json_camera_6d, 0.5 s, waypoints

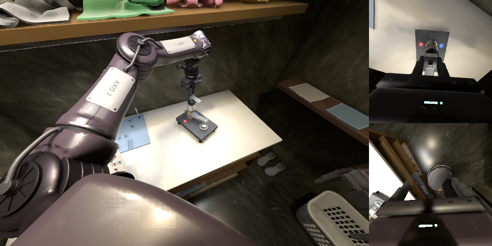R 408 219 327, 0 64 77, 3 77 -64, 110. L 35 -157 713, 0 64 77, 75 -51 43, 32. Base. Camera 686, 0 -64 -77
{"right": {"position": [0.408, 0.219, 0.327], "rotation": [1.000, -0.023, 0.014, 0.027, 0.767, -0.641], "gripper": 0.110}, "left": {"position": [0.035, -0.157, 0.713], "rotation": [-0.663, -0.573, 0.481, 0.749, -0.508, 0.427], "gripper": 0.032}, "base": [0.000, 0.000, 0.000]}

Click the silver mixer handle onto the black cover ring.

{"right": {"position": [0.408, 0.219, 0.327], "rotation": [1.000, -0.024, 0.013, 0.027, 0.767, -0.641], "gripper": 0.110}, "left": {"position": [0.044, -0.151, 0.719], "rotation": [-0.676, -0.561, 0.478, 0.737, -0.520, 0.432], "gripper": 0.000}, "base": [0.000, 0.000, 0.000]}
